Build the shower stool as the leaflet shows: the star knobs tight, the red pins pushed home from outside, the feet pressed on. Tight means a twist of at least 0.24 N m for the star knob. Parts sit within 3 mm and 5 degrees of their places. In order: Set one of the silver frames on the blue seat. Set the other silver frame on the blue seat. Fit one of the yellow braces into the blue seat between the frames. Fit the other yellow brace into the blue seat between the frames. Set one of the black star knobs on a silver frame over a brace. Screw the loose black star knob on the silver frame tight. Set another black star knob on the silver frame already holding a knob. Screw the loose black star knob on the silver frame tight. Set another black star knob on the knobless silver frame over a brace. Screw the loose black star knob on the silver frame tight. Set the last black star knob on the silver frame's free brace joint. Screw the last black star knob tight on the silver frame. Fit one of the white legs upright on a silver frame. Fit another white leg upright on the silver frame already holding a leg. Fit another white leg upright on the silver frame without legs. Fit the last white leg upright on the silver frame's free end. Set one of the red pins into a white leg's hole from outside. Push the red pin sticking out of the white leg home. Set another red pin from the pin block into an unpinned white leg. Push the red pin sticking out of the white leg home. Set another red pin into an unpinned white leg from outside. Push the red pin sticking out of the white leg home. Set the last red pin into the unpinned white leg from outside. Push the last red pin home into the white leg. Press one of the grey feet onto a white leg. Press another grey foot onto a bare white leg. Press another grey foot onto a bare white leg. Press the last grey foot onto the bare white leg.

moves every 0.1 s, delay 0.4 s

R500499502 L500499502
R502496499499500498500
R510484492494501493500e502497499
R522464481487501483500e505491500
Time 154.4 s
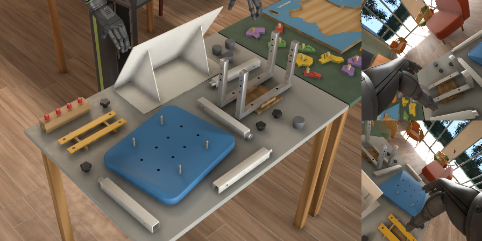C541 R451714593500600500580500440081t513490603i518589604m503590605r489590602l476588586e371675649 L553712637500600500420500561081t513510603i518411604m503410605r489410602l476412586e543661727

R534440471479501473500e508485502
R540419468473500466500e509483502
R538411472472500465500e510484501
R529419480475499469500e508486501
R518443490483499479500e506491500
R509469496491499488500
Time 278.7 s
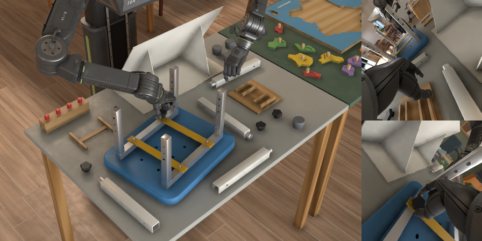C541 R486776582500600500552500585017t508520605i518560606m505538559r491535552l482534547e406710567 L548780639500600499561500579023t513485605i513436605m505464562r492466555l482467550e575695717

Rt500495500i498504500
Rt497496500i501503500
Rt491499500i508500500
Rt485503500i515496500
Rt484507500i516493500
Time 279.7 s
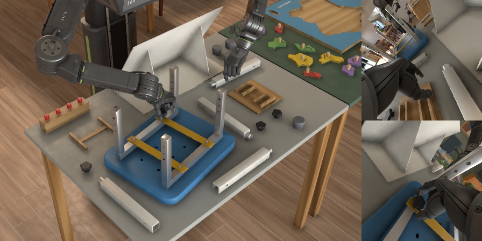C541 R486776582500600500552500585020t500517605i526561606m505538559r491535552l482534547e406710567 L548780639500600499561500579023t513485605i513436605m505464562r492466555l482467550e575695717

Ri493487496
Rt514510498i492487495
Rt513511497i491487495
Rt514513496i491487495
Rt513514496i492486495
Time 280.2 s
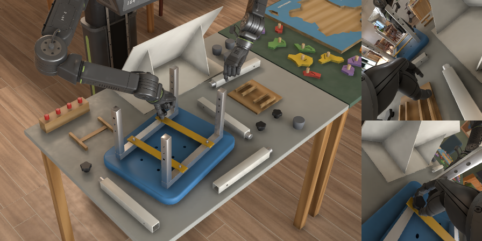C541 R486776582500600500552500585009t500525604i527555605m505538559r491535552l482534547e406710567 L548780639500600499561500579023t513485605i512436605m505464562r492466555l482467550e575695717

Rt512515495i493485495
Rt511516495
hold
Rt502498500i498501500
Rt500495500i499504500
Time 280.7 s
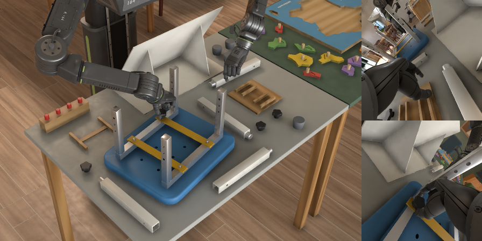C541 R486776582500600500552500585016t509520605i517560606m505538559r491535552l482534547e406710567 L548780639500600499561500579023t513485605i513436605m505464562r492466555l482467550e575695717

Rt499495500i500504500
Rt494497500i506502500
Rt487501500i513498500
R500500501t483505500i516494500
Rt486508500i512492500
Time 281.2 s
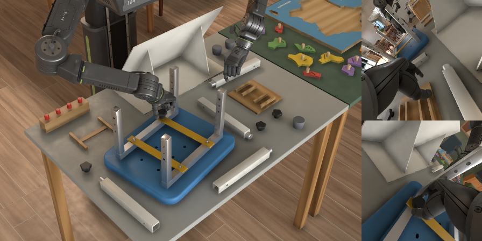C541 R486776582500600500552500585022t515517605i512564605m505538559r491535552l482534547e406710567 L548780639500600499561500579023t513485605i513436605m505464562r492466555l482467550e575695717

Rt496510499i504491499
Rt506514499i496487498
Rt511516498i491484496
Rt514511499i492486496
Ri492487496
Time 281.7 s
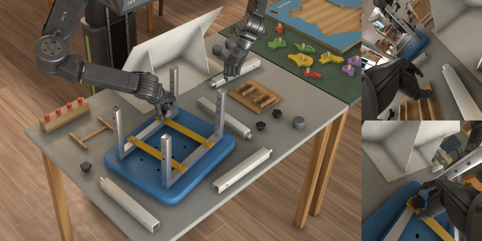C541 R486776582500600500552500585016t496520605i529558605m505538559r491535552l482534547e406710567 L548780639500600499561500579023t513485605i513436605m505464562r492466555l482467550e575695717

Rt513511498i492487495
Rt513512497i491487495
Rt513514496i491486495
Rt513515496i492485495
Rt512516495i493484495
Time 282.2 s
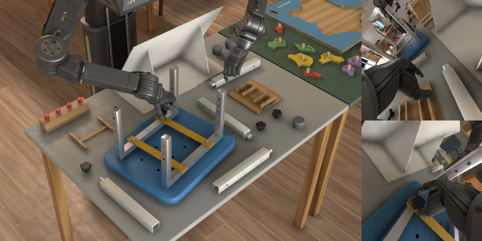C541 R486776582500600500552500585012t501523605i527556606m505538559r491535552l482534547e406710567 L548780639500600499561500579023t513485605i513436605m505464562r492466555l482467550e575695717

Rt511517495
hold
Rt502500500i497500500
Rt501497499i498503500
Rt500496499i498504499
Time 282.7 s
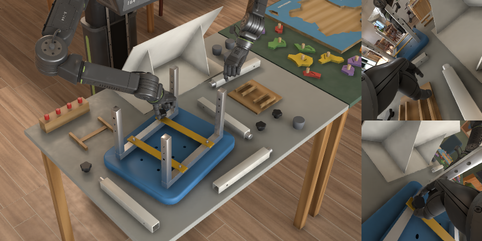C541 R486777582500600500552500585018t511519605i515560606m505538559r491535552l482534547e406710567 L548780639500600499561500579023t513485605i513436605m505464562r492466555l482467550e575695717

Rt497497499i503503499
Rt490499500i510500500
Rt484504500i516496500
Rt483507500i515493500
Rt491509500i508492500
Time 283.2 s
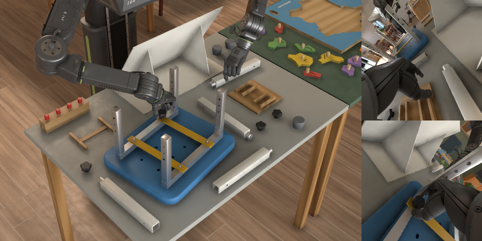C541 R486776582500600500552500585023t515516604i511564605m505538559r491535552l482534547e406710567 L548780639500600499561500579023t513485605i513436605m505464562r492466555l482467550e575695718

Rt502512500i499488499
Rt510516499i492484497
Rt511515498i491484495
Rt513510499i492488496
hold
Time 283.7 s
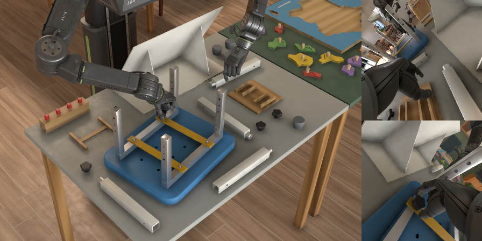C541 R486776582500600500552500585013t496522604i529557605m505538559r491535552l482534547e406710567 L548780639500600499561500579023t513485605i513436605m505464562r492466555l482467550e575695717

Rt514510498i492488495
Rt514512497i492487495
Rt514513496i492486495
Rt513514495i492485495
Rt512516495
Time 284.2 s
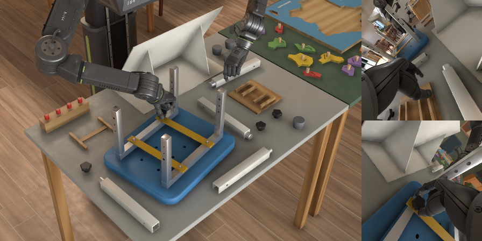C541 R486776582500600500552500585011t501524605i526556606m505538559r491535552l482534547e406710567 L548780639500600499561500579023t513485605i513436605m505464562r492466555l482467550e575695717

Rt510517495i496484495
Rt508518495
Rt502498499i498502500
Rt501495499i499505500
Rt498495500i501504500
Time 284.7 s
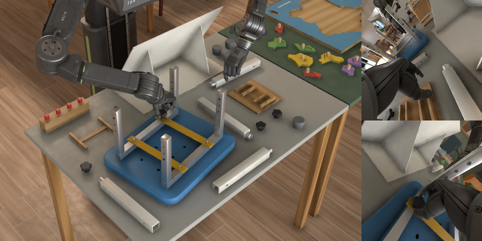C541 R486777582500600500552500585017t512519605i514560605m505538559r491535552l482534547e406710567 L548780639500600499561500579023t513485605i513436605m505464562r492466555l482467550e575695717

Rt492498500i507502500
Rt486502500i514498500
Rt483506500i516494500
Rt488508500i511492500
Rt498511500i502490499
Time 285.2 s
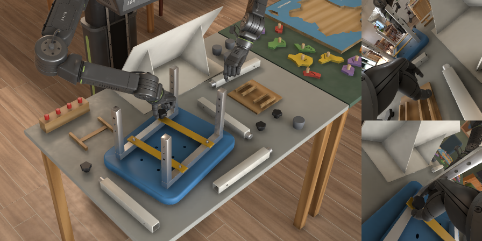C541 R486776582500600500552500585024t514515604i513565605m505538559r491535552l482534547e406710567 L548780639500600499561500579023t513485605i513436605m505464562r492466555l482467550e575695718

Rt507515499i494486497
Rt511516498i491484495
Rt513511499i492486496
Rt513511499i492487496
Rt514511498
